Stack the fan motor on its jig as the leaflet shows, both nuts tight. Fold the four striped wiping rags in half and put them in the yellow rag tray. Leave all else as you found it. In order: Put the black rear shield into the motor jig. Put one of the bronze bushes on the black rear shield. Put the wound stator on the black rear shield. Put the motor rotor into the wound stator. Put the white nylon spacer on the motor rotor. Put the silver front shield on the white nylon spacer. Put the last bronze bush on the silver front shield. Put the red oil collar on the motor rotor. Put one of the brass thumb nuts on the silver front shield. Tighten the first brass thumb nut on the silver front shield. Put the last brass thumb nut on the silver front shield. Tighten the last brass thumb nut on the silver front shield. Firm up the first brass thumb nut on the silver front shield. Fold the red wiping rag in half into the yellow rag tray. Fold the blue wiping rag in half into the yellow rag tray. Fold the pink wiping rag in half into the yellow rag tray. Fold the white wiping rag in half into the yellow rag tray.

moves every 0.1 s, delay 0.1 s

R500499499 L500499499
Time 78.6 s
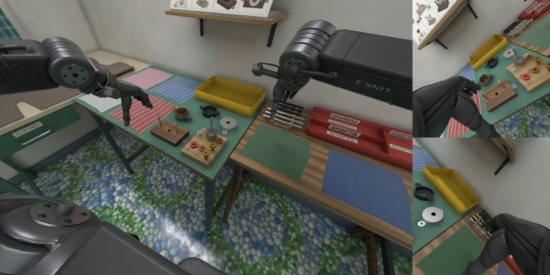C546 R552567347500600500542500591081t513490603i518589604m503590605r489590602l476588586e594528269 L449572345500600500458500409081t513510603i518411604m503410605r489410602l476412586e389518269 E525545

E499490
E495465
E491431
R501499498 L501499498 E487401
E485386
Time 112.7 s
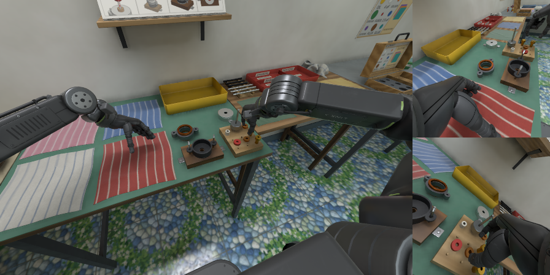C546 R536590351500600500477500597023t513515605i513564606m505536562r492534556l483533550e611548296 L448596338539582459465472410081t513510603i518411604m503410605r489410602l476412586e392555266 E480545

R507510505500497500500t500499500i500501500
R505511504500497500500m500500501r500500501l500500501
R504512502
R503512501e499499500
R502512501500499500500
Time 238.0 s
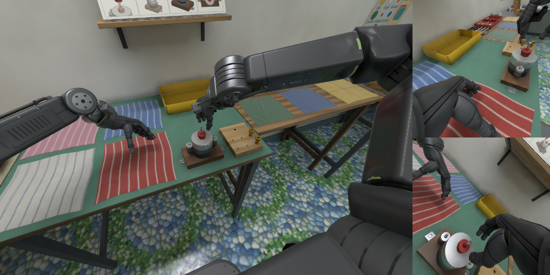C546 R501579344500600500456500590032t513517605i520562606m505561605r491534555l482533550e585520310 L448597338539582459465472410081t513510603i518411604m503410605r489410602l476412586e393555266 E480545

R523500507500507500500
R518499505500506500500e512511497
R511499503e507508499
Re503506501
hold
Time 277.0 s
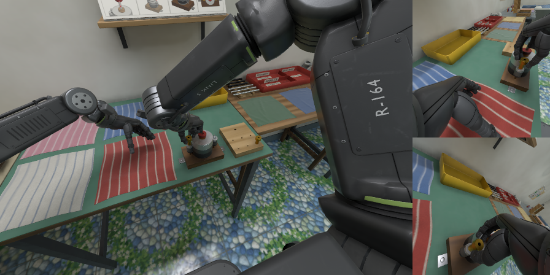C546 R487590339500600500540500592025t512520605i520558606m505558605r492534551l481534546e538503307 L448597338539582459465472410081t513510603i518411604m503410605r489410602l476412586e393555266 E480545

R500499498500442501500l500500501e568531524
R500499498500441501500e573542525
R501499499501441501500r500500502l501500501e570545520
R501499500501441501500l501500501
R501499500501441501500l500500501e554537506
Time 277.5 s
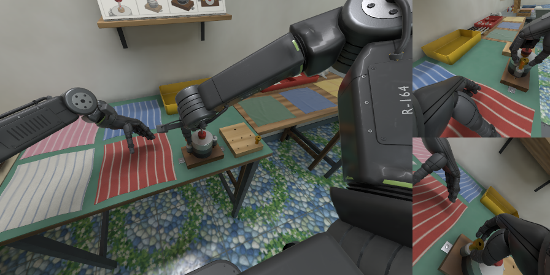C546 R486590338501600499464501593024t513521605i520558606m505558605r492534554l482534548e561513315 L448597338539582459465472410081t513510603i518411604m503410605r489410602l476412586e393555265 E480545

R501499500500441501500r500500501l500500501
R501499500500445502500
R501499501500452502500
R500498501501464503500l500500501
R500498500501478502500
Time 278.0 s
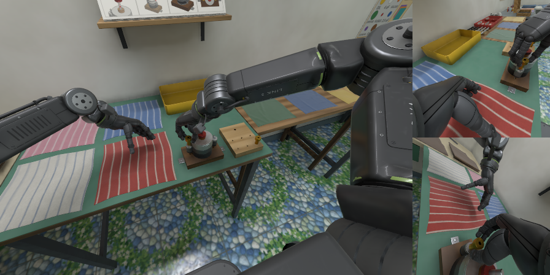C546 R486591338501600500411501546024t513521605i520558606m505558605r492534555l482534549e577524316 L448597338539583459465472410081t513510603i518411604m503410605r489410602l476412586e392555266 E480545

hold
R500499499l501499500
Rl501499500
hold
hold
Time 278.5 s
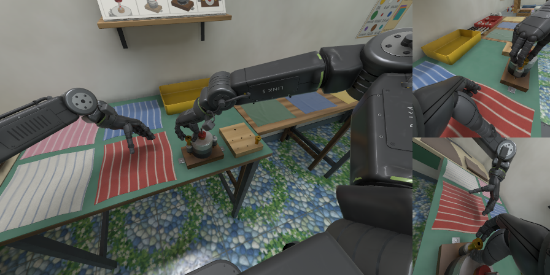C546 R486590338500600501406500533024t513521605i520558606m505558605r492534555l482533550e579527316 L448597338539582459465472410081t513510603i518411604m503410605r489410602l476412586e393555266 E480545

Rt500506500i500494500m500495500
hold
Ri500494500m500495500
Rt500500499i500495500m500494500
Rt500503499i500497499m500499499
Rt501510497i499495498m500497498
Rt501518495i499492497m500495497r500500498l500500498
Rt502522493i498490497m499492497
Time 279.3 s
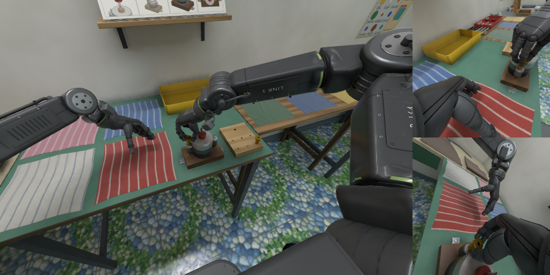C546 R486590338500600501406500533017t513523605i520552606m505552606r492534555l482533550e579527316 L448597338539582459465472410081t513510603i518411604m503410605r489410602l476412586e393555266 E480545

R500499499500504500500r500500498l501500498
R500499499500511500500r500500498l501500498
R500500499500520500500t502519493i498489496r500500498
R500500499500528500500r500500498l500500498
R500499500500534500500
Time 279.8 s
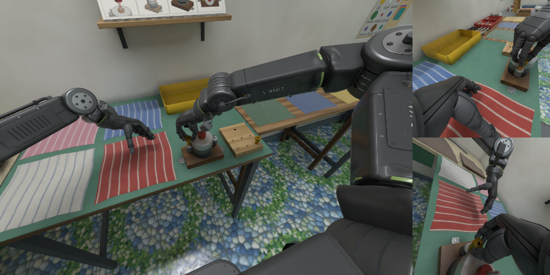C546 R486591338500600500409500541014t512525605i520552606m505552605r492534552l483533547e579526316 L448597338539582459465472410081t513510603i518411604m503410605r489410602l476412586e393555266 E480545

R500499500500537500500t502519494r500500498l500500498
R500499500500539500500
R500499500500540500500
R500499500501540500500r500501498l500501499e470488503
R500499500501540500500
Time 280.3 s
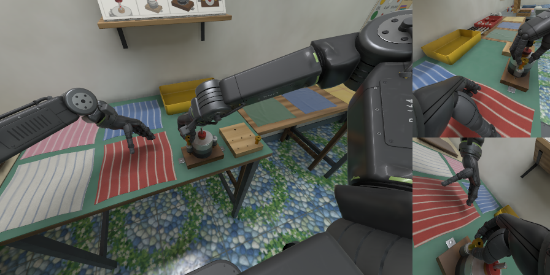C546 R486591338501600499438501578014t512525605i520552606m505552605r492534550l482533545e573521317 L448597338539582459465472410081t513510603i518411604m503410605r489410602l476412586e393555266 E480545

R500499500501540500500
R500499500501540500500e463488502
R500500500500540500500t503520493r500501499l500501499e457479495
R501500500500540500500e452471488
R501499499500540500500e449468483
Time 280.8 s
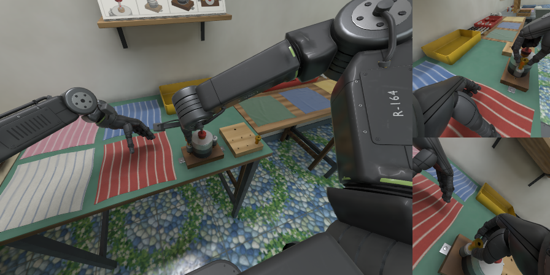C546 R486590339500600500486500599014t511525605i520551605m504551605r492535548l482534544e560516317 L448596338539583459465472410081t513510603i518411604m503410605r489410602l476412586e393555266 E480545

R501499499501540500500e446468478
R501499500501540500500e448475478
R501499500501540500500
R501499500500538500500
R501499500500533500500
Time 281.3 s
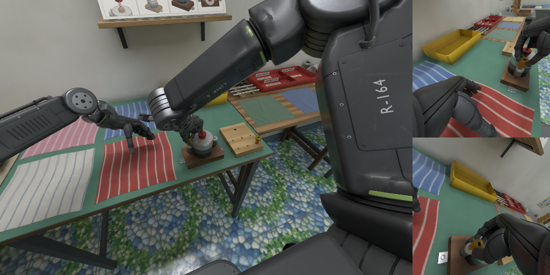C546 R487590339500600500539500592014t511525605i520551605m504551605r492536548l482535543e541505310 L448597338539582459465472410081t513510603i518411604m503410605r489410602l476412586e393555266 E480545

R501499500500524500500t505520493i498491497r499501499
R501499499500515499500
hold
hold
hold
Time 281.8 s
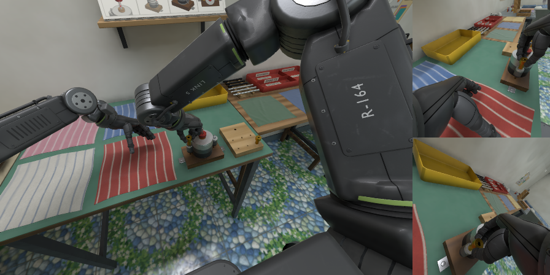C546 R487590338500600500566500575014t512525605i520551605m504551605r491536547l482535543e534506309 L448596338539582459465472410081t513510603i518411604m503410605r489410602l476412586e393555266 E480545

hold
Rt503515496i499493498m500495498
Rt501505499i500497499m500498499
Rt500499500i500501500m500501500
Rt500499500i500501500m500501500
Rt500499500i499502500m500502500
Rt500498500i500503500m500503500
Rt501496500i500505500m500505500r500499501l500500501
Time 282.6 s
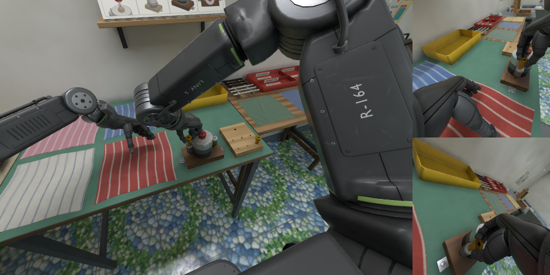C546 R487590338501600500566500575018t512522605i520553606m504553605r491536547l482535543e534506309 L448597338539582459465472410081t513510603i518411604m503410605r489410602l476412586e393555266 E480545

R501500500t501497500r500500503l501498502
Rt501499500i500502500m501503500r500499504l500498504
Rm501502500r501497504l500499503
R501500499500498501500t500502500r500498505l500500502
R501499499500489501500l501500501
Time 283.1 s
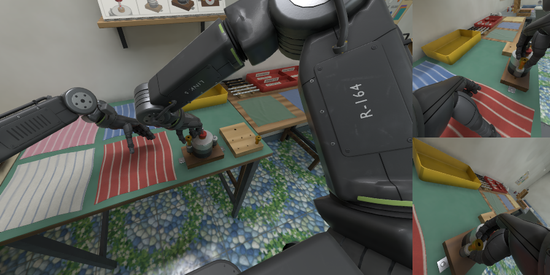C546 R487590339501600500566500575025t512520605i520558606m505558605r491535551l482533546e534506309 L448597338539582459465472410081t513510603i518411604m503410605r489410602l476412586e393555266 E480545

R501499499500478500500r500501503l500500501e513495499
R501499499500464500500t500500499r500500502l500500501
R501500499500453500500m500499500l500500501
R501500499500446500500l500500501
R501499498500443500500l500500501e559518516
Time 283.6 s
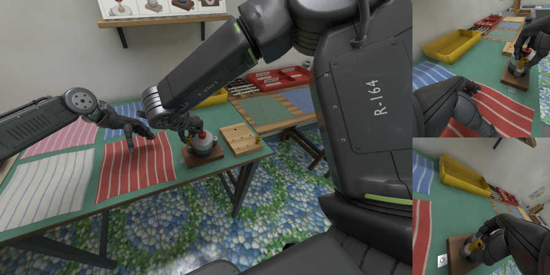C546 R487590339500600500546500589025t513521605i520558606m505558605r492534555l482533548e540504309 L448597338539582459465472410081t513510603i518411604m503410605r489410602l476412586e393555266 E480545

R500499498500442500500l500500501e569536523
R501499499500441501500l501500501
R501500500500441501500e566541514
R502499500500441501500l501500501e559539508
R501499499501441501500l500500501
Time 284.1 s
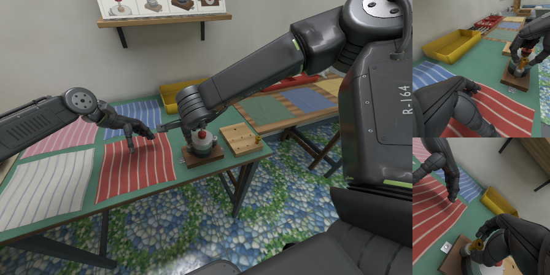C546 R486590338501600499464501593024t513521604i520558606m505557605r492533556l482533549e563514315 L448596338539582459465472410081t513510603i518411604m503410605r489410602l476412586e393555265 E480545

R501499500501442502500
R501499500501448502500
R500498500500457502500
R499498500500471502500
hold
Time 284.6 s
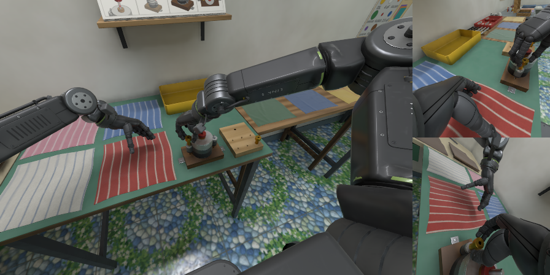C546 R486590338501600500411501546024t513521604i520558606m505557605r492533556l482533550e578524316 L448596338539583459465472410081t513510603i518411604m503410605r489410602l476412586e392555266 E480545

R500499500
hold
hold
hold
Rt500502500i500496499m500497500
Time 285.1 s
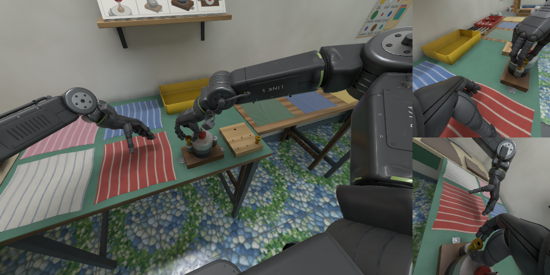C546 R486590338500600500406500533024t513521604i520558606m505557605r492533556l482533550e579527316 L448596338539582459465472410081t513510603i518411604m503410605r489410602l476412586e393555266 E480545

Rt500504500i500494499m500495500
Ri500494500m500495500
Rt500504500i500496500m500495500
Rt500499500i500501500m500495500
Rt500503499i500498499m500498499
Rt501510497i499494498m500496497r500501498l500500499
Rt501513497i499493498m499495497r500500497l501500498
R500499499500501500500t501510498m499496498
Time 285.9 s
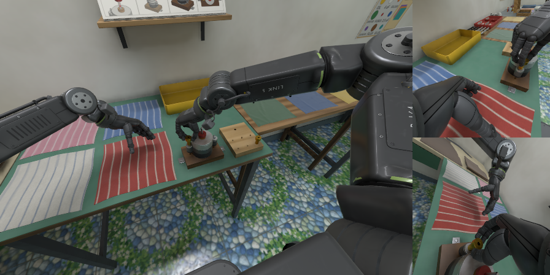C546 R486590338500600500406500533016t513524604i520553605m506552605r492534555l482533549e579527316 L448597338539582459465472410081t513510603i518411604m503410605r489410602l476412586e393555266 E480545

R500499499500507500500t501511497m499495498r500500498l501500498
R500499499500515500500m500495498r500500498l500500498
R500500499500524500500t502512497i499493498m500494498r500500498
R500500499500532500500r500500498l500500498e491493501
R500500499501536500500
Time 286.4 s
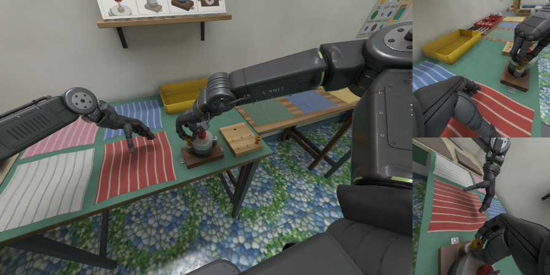C546 R486590338500600500412500548015t512525604i520553605m505552605r492534551l482533546e578525316 L448596338539582459465472410081t513510603i518411604m503410605r489410602l476412586e393555266 E480545

R500499499501539500500r500500498l500501498
R500499499501540500500t502514496i498492498m500493498r500500498
R500499499501540500500t502516495i498491497m500492497l500501498
R500499499501540500500i498490497r500501498
R500500499501540500500e466488504
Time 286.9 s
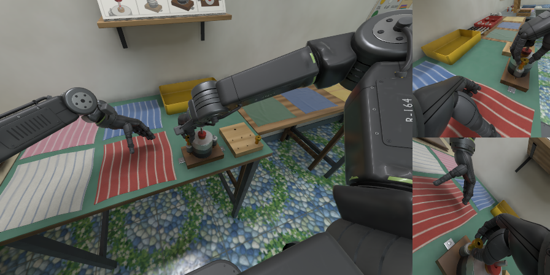C546 R486590338500600500443501582015t512525604i520552605m505551605r492534549l482534544e572522317 L448596338539582459465472410081t513510603i518411604m503410605r489410602l476412586e393555266 E480545

R500500499500540500500t503517494l500501499e462484501
R500499499500540500500e458478497
R500499499500540500500e452471490
R500499499501540499500r500501499e448466484
R500499500501540499500e446467480
